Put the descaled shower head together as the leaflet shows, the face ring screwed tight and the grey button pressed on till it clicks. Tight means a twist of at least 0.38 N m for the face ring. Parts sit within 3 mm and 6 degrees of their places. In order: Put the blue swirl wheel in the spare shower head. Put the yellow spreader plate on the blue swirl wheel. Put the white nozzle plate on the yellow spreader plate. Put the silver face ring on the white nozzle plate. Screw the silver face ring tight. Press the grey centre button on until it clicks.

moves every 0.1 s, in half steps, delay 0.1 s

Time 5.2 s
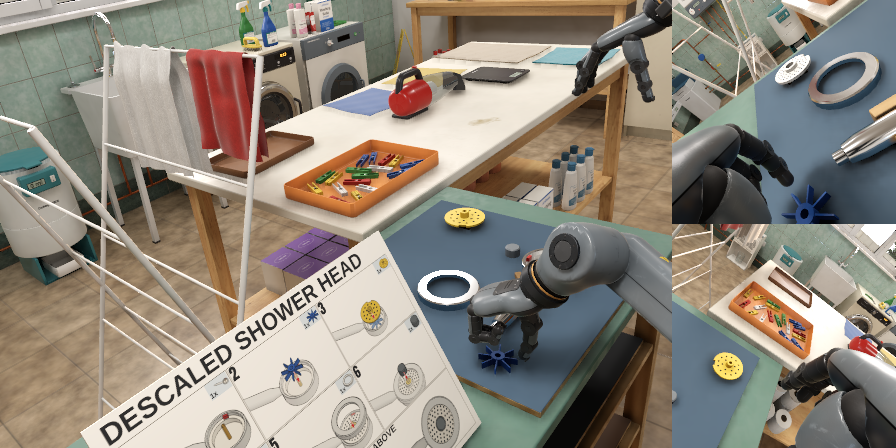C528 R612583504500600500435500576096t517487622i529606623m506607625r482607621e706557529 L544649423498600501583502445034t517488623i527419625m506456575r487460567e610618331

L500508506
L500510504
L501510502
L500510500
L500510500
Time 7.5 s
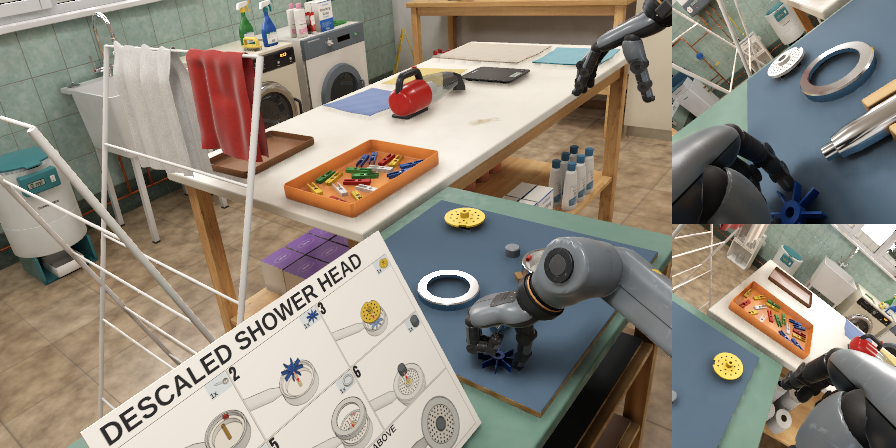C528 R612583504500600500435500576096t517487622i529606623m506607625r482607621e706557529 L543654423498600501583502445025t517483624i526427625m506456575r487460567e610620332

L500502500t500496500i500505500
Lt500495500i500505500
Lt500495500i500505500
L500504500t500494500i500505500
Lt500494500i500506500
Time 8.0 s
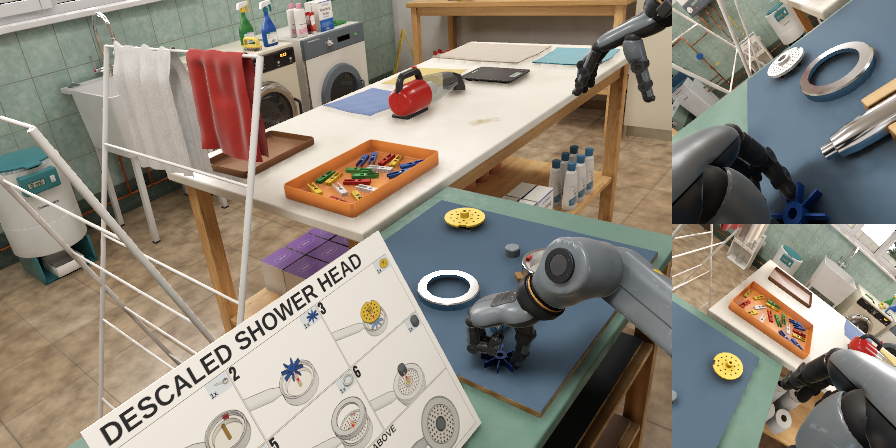C528 R613583504500600500435500576096t517487622i529606623m506607625r482607621e706557529 L543654423498600501583502445017t517479624i525435625m506456575r487460567e610620332

Lt500493500i500506500
L498494501t501495499i500503499m500500499
L498480501t501491498i500506498m500500497r500500498
L498462501t501488497i499510496r500500497
L500448500t501490497m500500497r500500497
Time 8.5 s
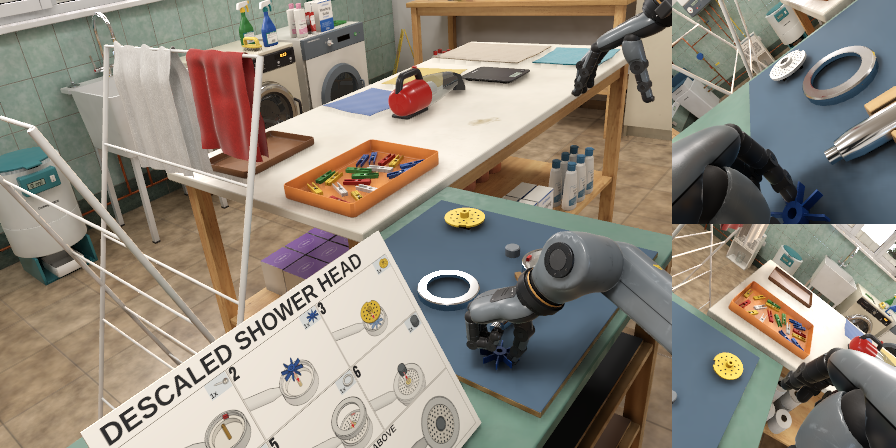C528 R612583504500600500435500576096t517487622i529606623m506607625r482607621e706557529 L543648423498600501583502445011t516474623i525438625m506456572r487460565e609619332

L508440510500506500500t501489498i499511497m500500497r500500497
L519442525500516500500m500500497r500500497
L532458548500528500500m500500497r500500497
L547480569500542500500
L554494582500550500500t503491498m500500497r500500497
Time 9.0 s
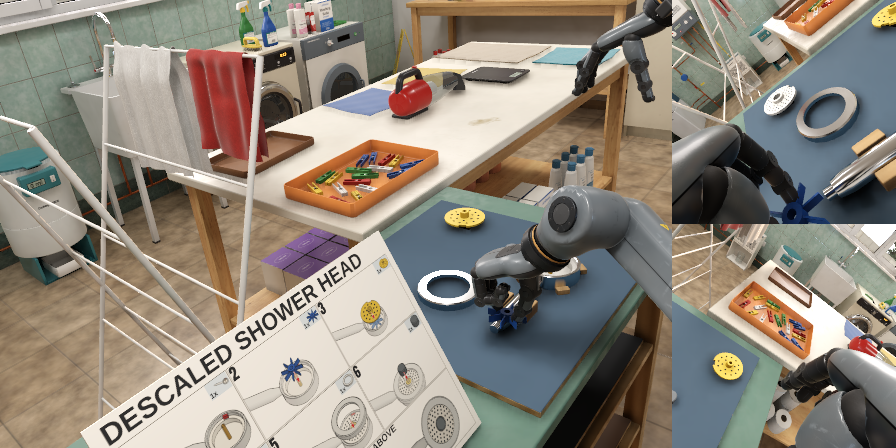C528 R612583504500600500435500576096t517487622i529606623m506607625r482607621e706557529 L550637434498600502570503429009t515473623i525440625m506456568r487460561e602615335

L557500585500552500500
L558500587501554497500m500500497r500499498
L557500585501554497500
L558500585502552499500
L556500585502552499500m500499498r500499499
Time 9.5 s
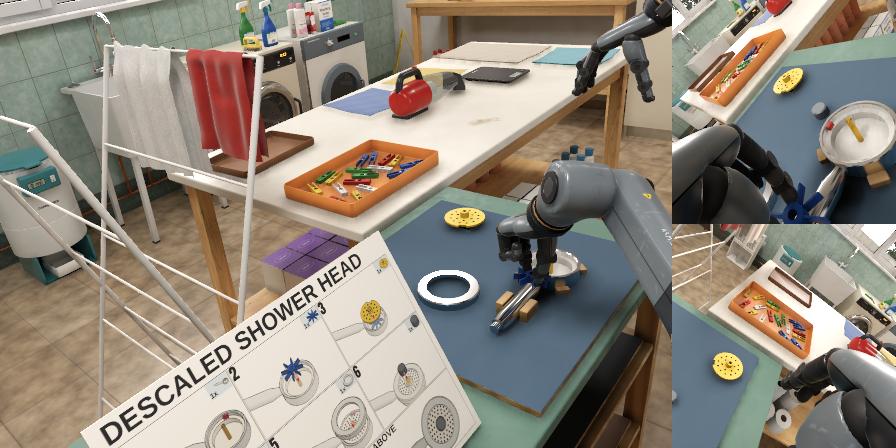C528 R612583504500600500435500576096t517487622i529606623m506607625r482607621e706557529 L566637457499600502527502404009t516473623i525440625m506456565r487459558e589611347

L556500585502552499500
L555500584502550499500
L548504571502542499500
L536512552502532499500
L521512530502520499500
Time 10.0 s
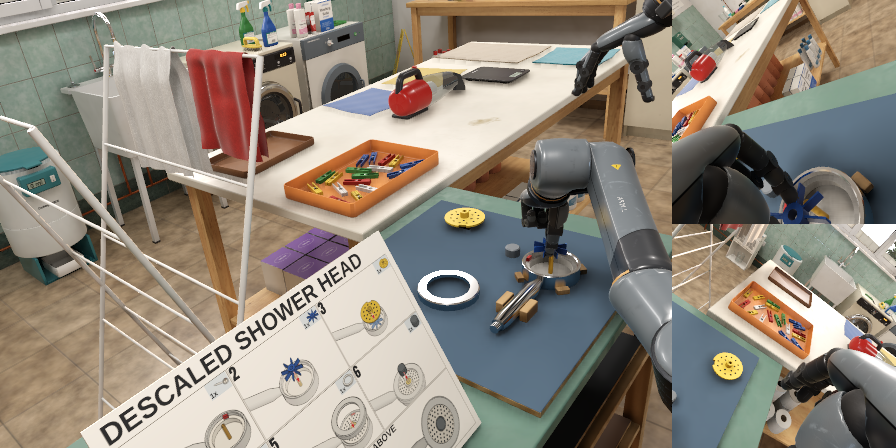C528 R612583504500600500435500576096t517487622i529606623m506607625r482607621e706557529 L579639477500600502485502401009t516473623i525440625m506455563r487458557e579613366

L509506512
hold
L499500498502500499500
hold
L500500500
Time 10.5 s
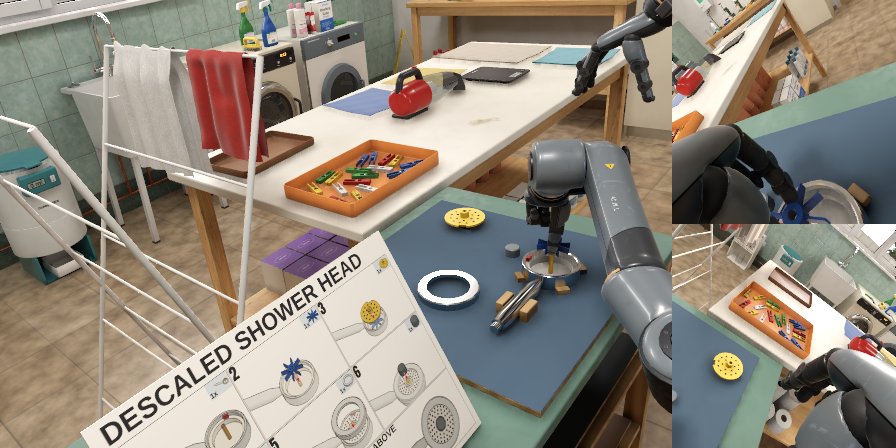C528 R612583504500600500435500576096t517487622i529606623m506607625r482607621e706557529 L580639478500600503482503402009t516473623i525440625m506455563r487458557e579614367

L499502503499500496500
L495504504497502493500
L494506502497504493500
L498508501
L500510500
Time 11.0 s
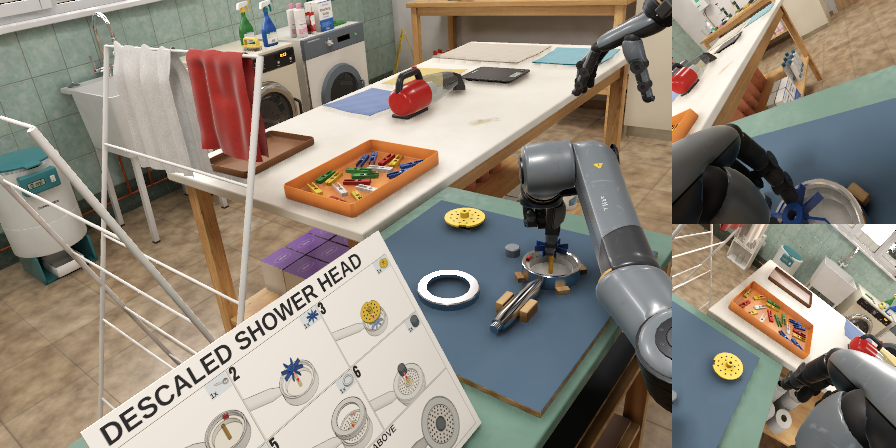C528 R612583504500600500435500576096t517487622i529606623m506607625r482607621e706557529 L579641479505600501480502402009t516473623i525440625m506455563r487458557e579614368

L500510500
L500510500
L500510500
L500512500
L500510500
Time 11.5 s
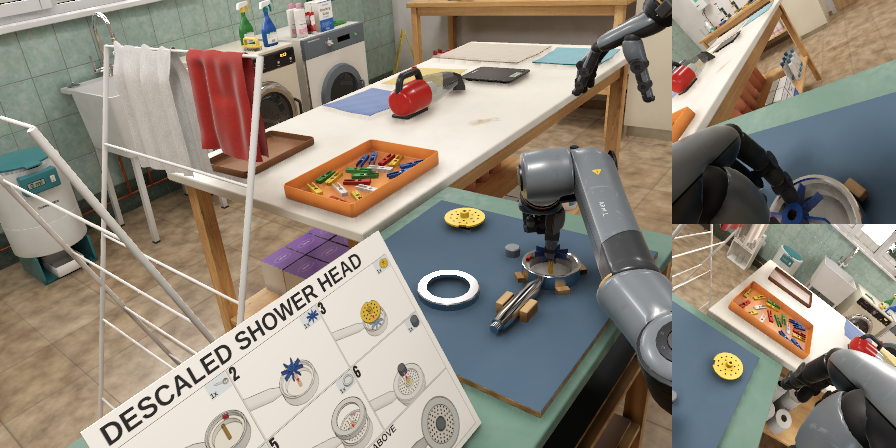C528 R612583504500600500435500576096t517487622i529606623m506607625r482607621e706557529 L579644479505600501480502402009t517473623i525440625m506455563r487458557e580615368

L500510500
L500510500
L500512500
L500510500
L500510500
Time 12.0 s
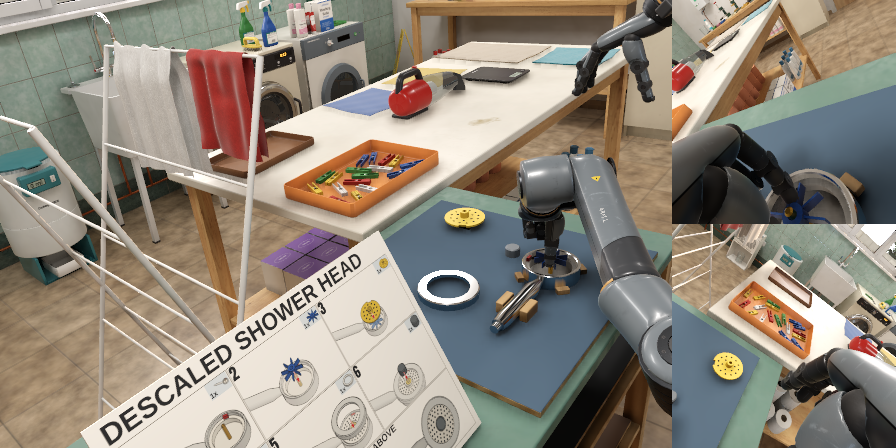C528 R612583504500600500435500576096t517487622i529606623m506607625r482607621e706557529 L579647479505600501480502402009t517473623i525440625m506455563r487458557e580616368

L500510500
L500510500
L500510500
L500510500
L500510500
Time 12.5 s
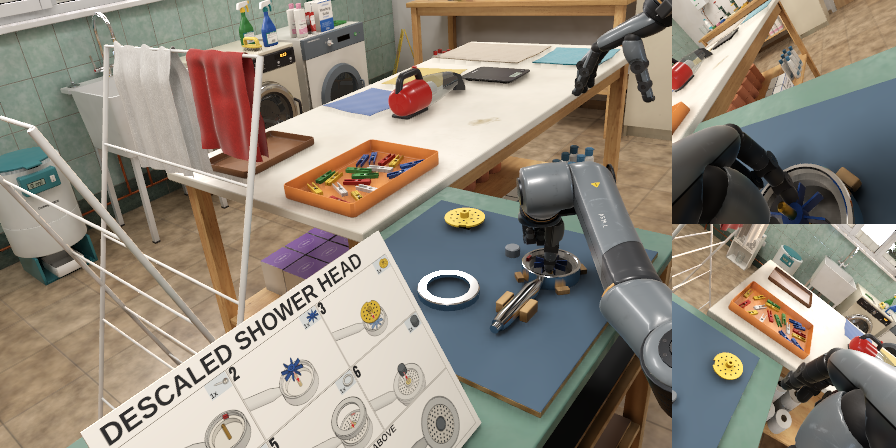C528 R612583504500600500435500576096t517487622i529606623m506607625r482607621e706557529 L579650479505600501480502402009t517473623i525440625m506455563r487458557e581617368

L500510500
L500512500
L500512500
L500510500
L500506500
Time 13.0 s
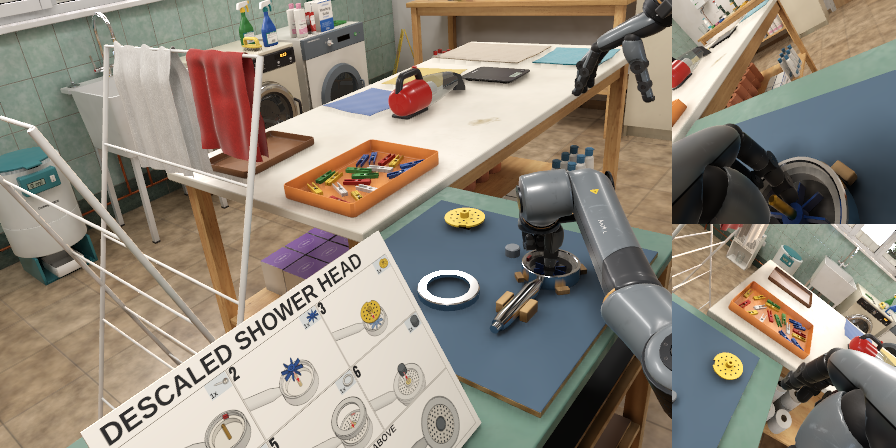C528 R612583504500600500435500576096t517487622i529606623m506607625r482607621e706557529 L579652479505600501480502402010t517473623i525440625m506455563r487458557e581618367

L500500500
hold
hold
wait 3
L501500497t501492498i499508497r500499499
L500500496t501497500i500503499
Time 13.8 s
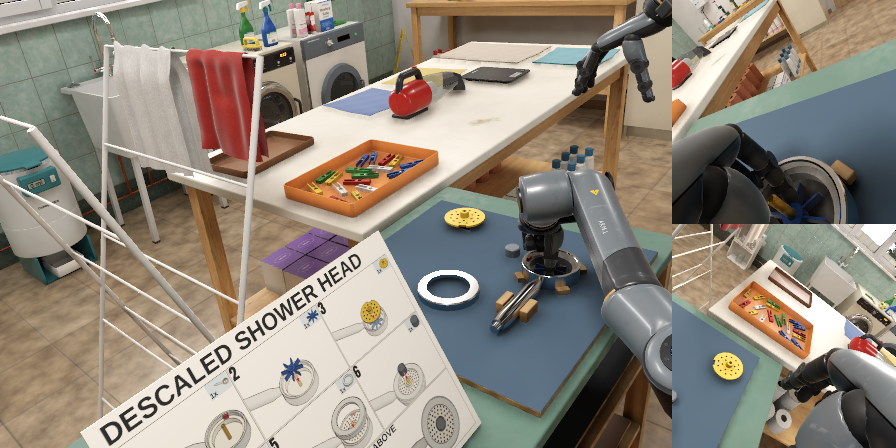C528 R612583504500600500435500576096t517487622i529606623m506607625r482607621e706557529 L579652479505600501480502402010t516473623i525440625m506455563r486457556e581618367

L499500496t500501500i500499500r500501500
L499498498i500499500r500501501
L499492498t500502500i500499500
L500480500t500503500i500498500
L500462500499500503500t500506500i501495500m500500501
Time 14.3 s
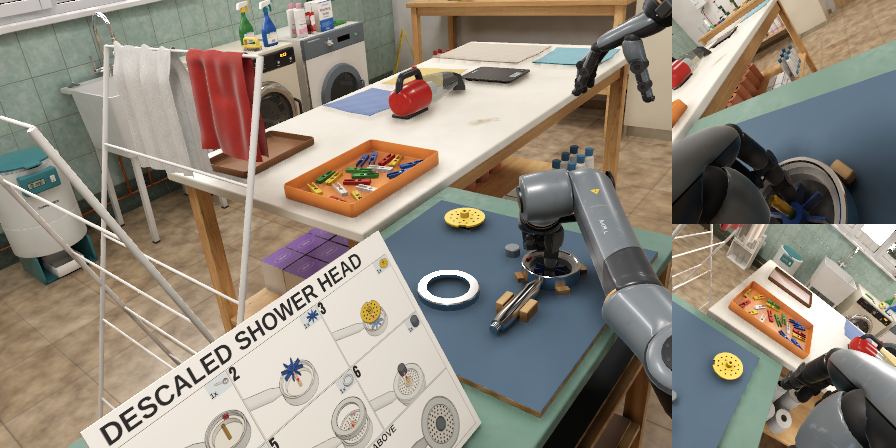C528 R612583504500600500435500576096t517487622i529606623m506607625r482607621e706557529 L579649478505600501480502402013t517475623i525437625m506455563r487458557e581617367

L502448499500500504500t500513500i501485500m500501505r500501504
L502440499499500507500t500518499i502479499m500500506r500502506
L503444501499500507500t500513500i501484500m500500506r500502506
L500466500t500503500i500495500m500500506r500500505
L500488500t500496500i500502500m500501505
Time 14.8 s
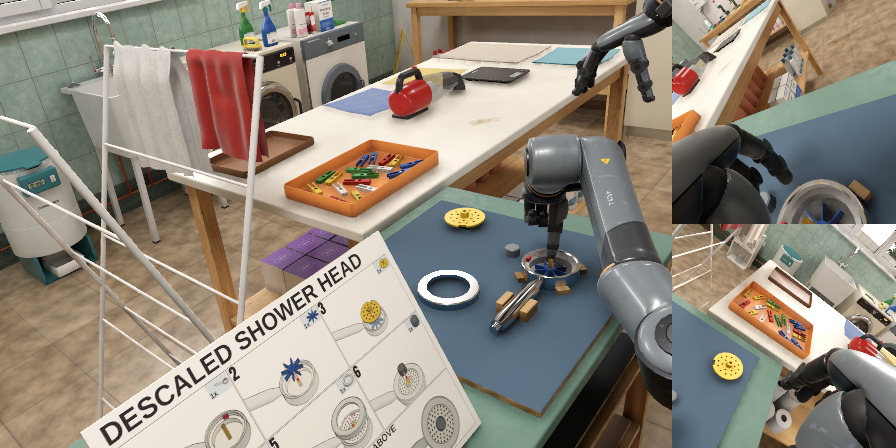C528 R613583504500600500435500576096t517487622i529606623m506607625r482607621e706557529 L579637478500600500480500402039t516492623i527417625m506455571r487460564e578612368

Lr500500502
Lm500500502
Lm500500501r500500501
Lt500502501i500497501m500500505
Lt500510502i501489502m500498521
Lt500519500i502480500m500477541
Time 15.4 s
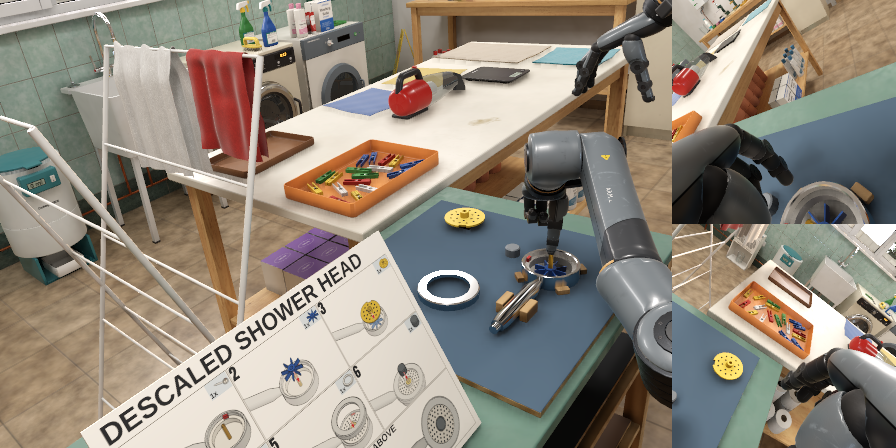C528 R612583504500600500435500576096t517487622i529606623m506607625r482607621e706557529 L579637478500600500480500402045t516495625i527411626m506456590r487460567e578612369

Lt501520498i502481498m500445542
Lt501515497m500447525
Li501494498m500466507
Lt500503499m500483500
hold
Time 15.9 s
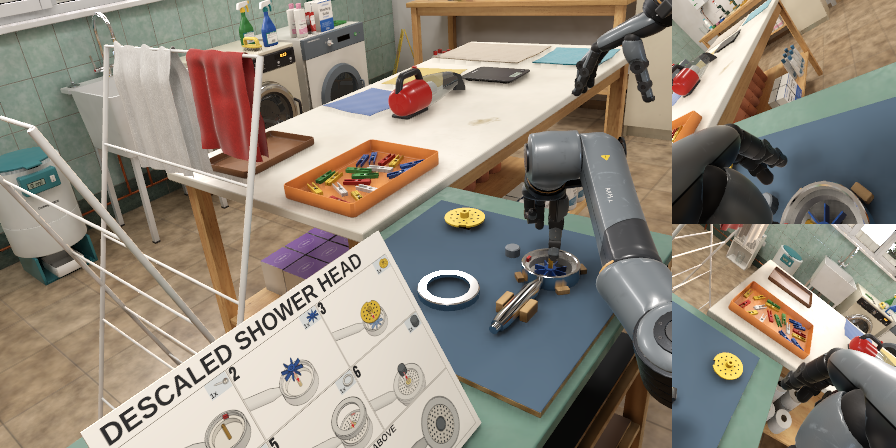C528 R612583504500600500435500576096t517487622i529606623m506607625r482607621e706557529 L579637478500600500480500402096t517513622i529395624m506397625r487460567e578612369

L499500503500498500500t500498501i500503501m500503499
L489500522500488500500t500492502i499508501m500511500
L477500546500474500500t500489502i499511501m500511500
L464498571500458500500t500487501i499509499m500512500
L458498588500448500500m500511500
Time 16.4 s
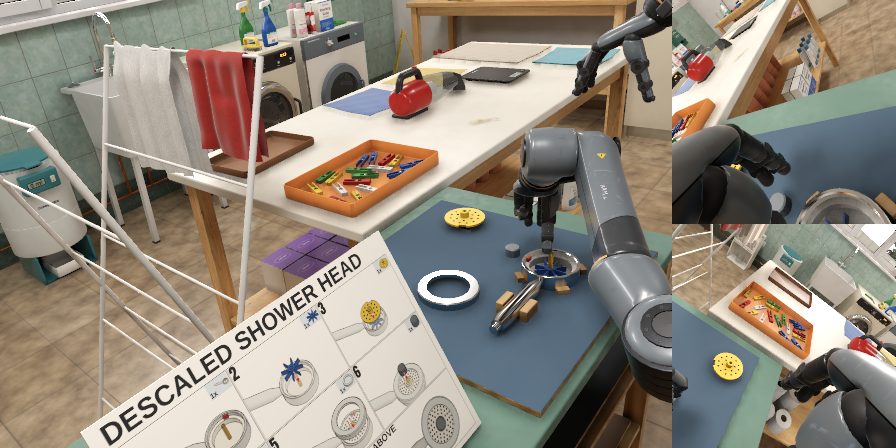C528 R612583504500600500435500576096t517487622i529606623m506607625r482607621e706557529 L574637487501600500499500400078t517502625i528409626m506407625r487460567e577614377

L454498596501444502500i500505499m500512500
L451498597501444502500t499495499i499510500m500512500
L451498597501442502500t499491500i499512500m500512500
L451498597501442502500t500489500i499511500m500506500
L452498597501442504500t500490500i500505500m500504500
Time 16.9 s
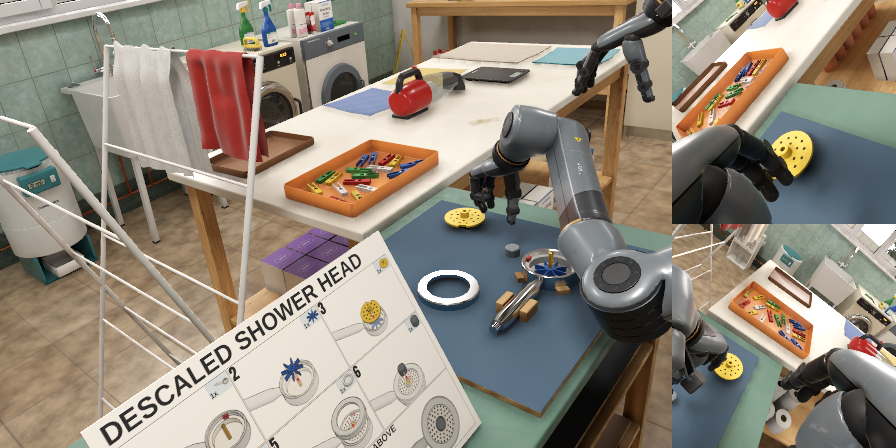C528 R612583504500600500435500576096t517487622i529606623m506607625r482607621e706557529 L561637514501600499550498413049t517489624i526422625m506425625r487460567e578614406

L455500591501444504500t500491500i500505500
L463506575501456504500t500500499m500503499
L474510553501468502500t500496499i500506499m500504499r500500498
L485508527503482501500t500497500i500501500m500499500r500500501
Lt500496500i500501500m500501500r500500499
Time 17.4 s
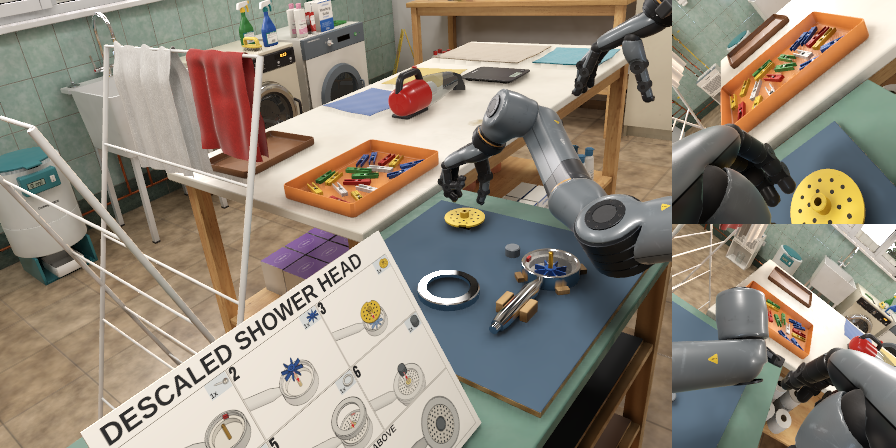C528 R613583504500600500435500576096t517487622i529606623m506607625r482607621e706557529 L553638531501600500578499437036t517481623i526428625m506428624r487460566e585609427

Li500498500m500498500r500500501
hold
L501504502
L501516514
L502530527499500503500
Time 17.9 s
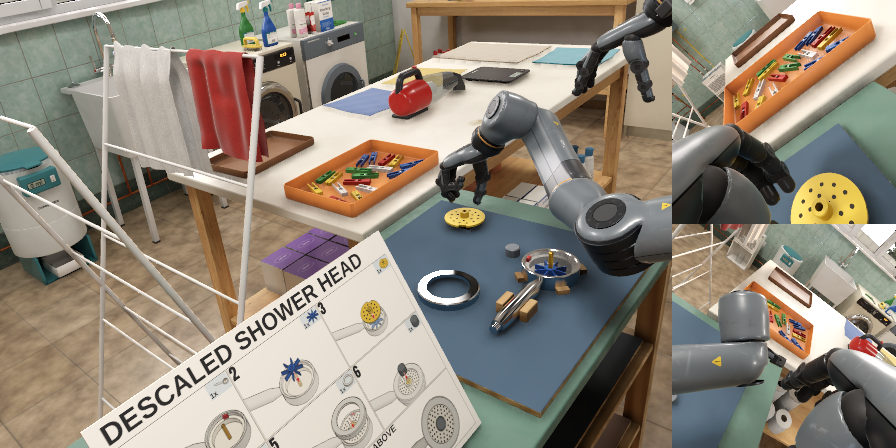C528 R612583504500600500435500576096t517487622i529606623m506607625r482607621e706557529 L553640532501600500578500437036t517479623i526427624m506427624r487460567e586609428

L501538525
L500536517
L500532506
L500526500
L502516499
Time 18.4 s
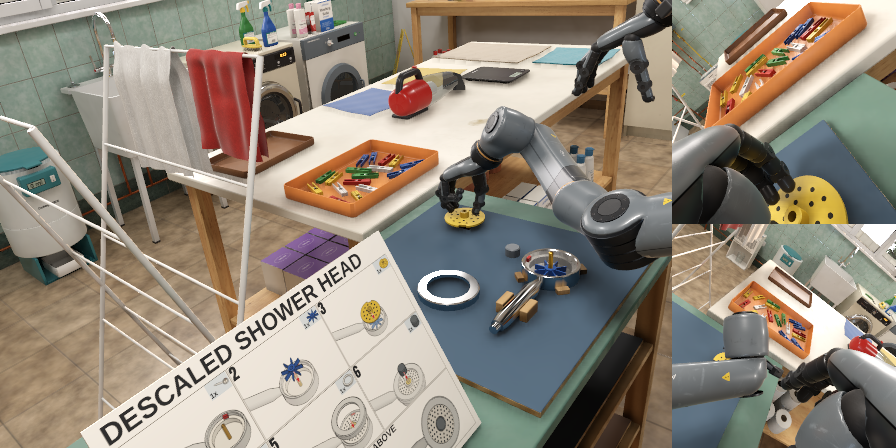C528 R612583504500600500435500576096t517487622i529606623m506607625r482607621e706557529 L553649536499600499578500437036t517479623i526427624m506427624r487460567e589611432

hold
hold
L500498500
hold
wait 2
L500498500
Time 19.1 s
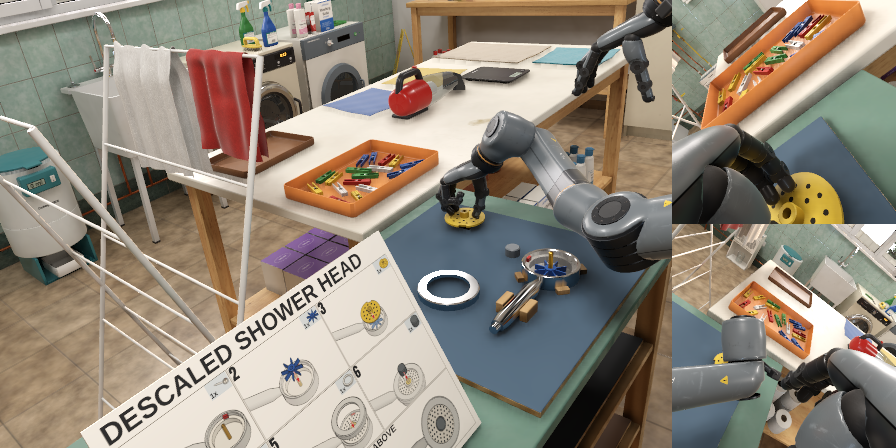C528 R612583504500600500435500576096t517487622i529606623m506607625r482607621e706557529 L553650536499600500578500437036t517479623i526427624m506427624r487460567e589611432

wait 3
Lt500496500i500504500m500504500
hold
Lt500496500i500504500m500504500
Lt500496500i500504500m500504500
Li500504500m500504500
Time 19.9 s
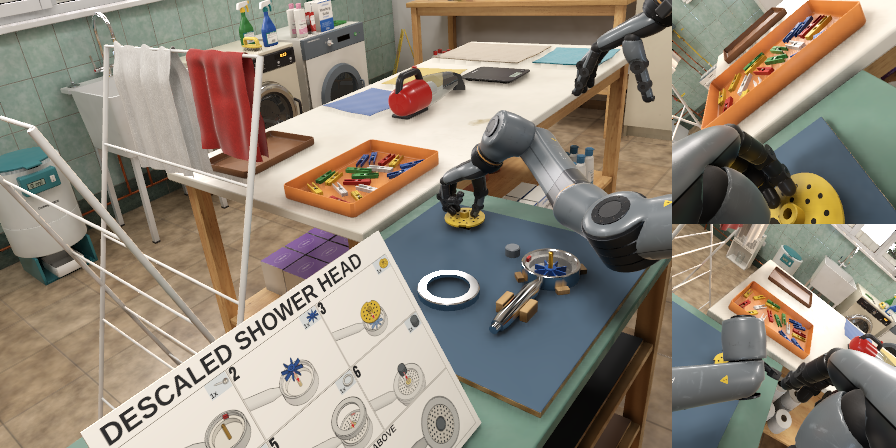C528 R612583504500600500435500576096t517487622i529606623m506607625r482607621e706557529 L553650536499600500578500437026t517475623i525432624m506432624r487460567e589611432

Lt500497500i500504500m500504500
Lt500497500i500504500m500504500
Lt500497500i500504500m500504500
Lt500496500i500504500m500504500
Lt500496500i500504500m500504500
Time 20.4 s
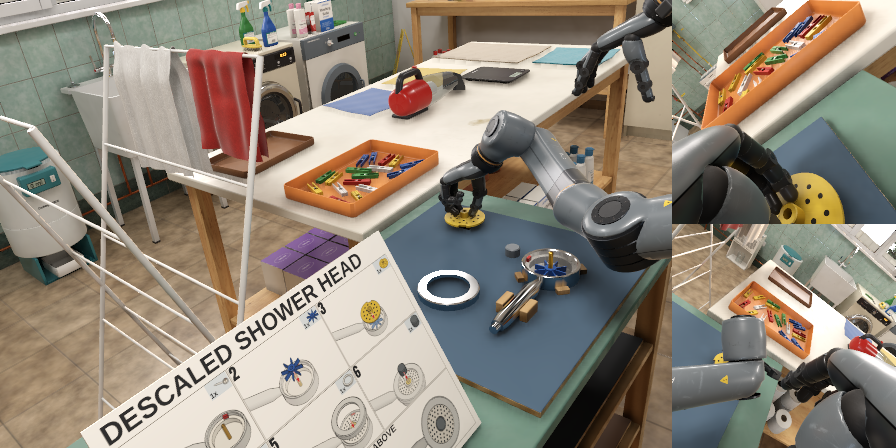C528 R612583504500600500435500576096t517487622i529606623m506607625r482607621e706557529 L553650536499600500578500437015t517470623i525438625m506438624r487460567e589611432

Lt500498500i500505500m500504500
Lt500501500i500499500m500505500
Lt500499500i500501500m500499500
Lt500494498i500503499m500500499r500500499
Lt501490498i500505499m500502499r500500497
Lt501494499i500503499m500502499
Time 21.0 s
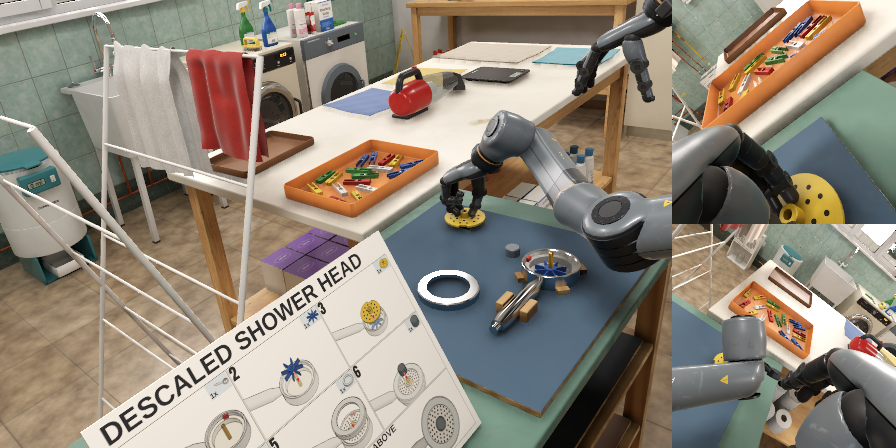C528 R612583504500600500435500576096t517487622i529606623m506607625r482607621e706557529 L553649536499600500578500437012t517468623i525439625m506441624r487460566e589611432

L500492500t501494499i500504499m500502499r500500497
L499476498i500505499m500503499r500500497
L501456497500502500500t501493498r500500497
L502442495500506500500r500500497e483476494
L509446479500520500500i500505498r500500497
